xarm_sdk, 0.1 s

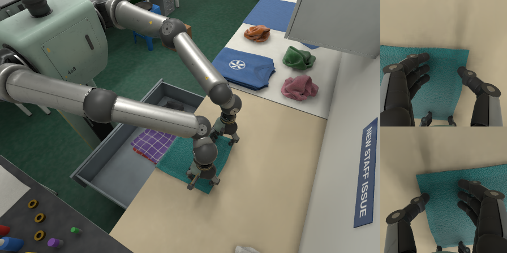R 697 -79 806, -3 2 -100, -100 1 3, 52, tips 0 -36 145, 23 34 147, 0 34 147, -23 34 146. L 693 124 811, -2 -2 -100, 100 0 -2, 51, tips 0 35 145, 23 -34 147, 0 -34 146, -23 -34 146. Base. Camera 832 -357 1592, -32 49 -81, 87 49 -4
right.set_servo_cartesian([696.5, -78.8, 806.1, 178.3, 1.2, -90.6])
right.set_gripper_position(348)
right.move_thumb(0.0, -35.6, 144.8)
right.move_index(23.0, 34.1, 146.8)
right.move_middle(0.0, 33.7, 146.7)
right.move_ring(-23.0, 33.8, 146.3)
left.set_servo_cartesian([693.0, 123.9, 811.1, -178.8, 1.3, 90.1])
left.set_gripper_position(346)
left.move_thumb(0.0, 35.4, 145.1)
left.move_index(23.0, -33.7, 146.7)
left.move_middle(0.0, -33.6, 146.5)
left.move_ring(-23.0, -33.9, 146.5)
base.move(0.0, 0.0, 0.0)

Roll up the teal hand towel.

right.set_servo_cartesian([697.7, -84.2, 803.8, 178.5, 1.2, -90.6])
right.set_gripper_position(343)
right.move_thumb(0.0, -35.7, 144.7)
right.move_index(23.0, 34.4, 146.1)
right.move_middle(0.0, 33.6, 146.3)
right.move_ring(-23.0, 34.5, 146.8)
left.set_servo_cartesian([693.2, 125.4, 808.0, -178.8, 1.3, 90.2])
left.set_gripper_position(340)
left.move_thumb(0.0, 34.9, 145.1)
left.move_index(23.0, -33.9, 146.3)
left.move_middle(0.0, -33.1, 146.4)
left.move_ring(-23.0, -34.5, 146.4)
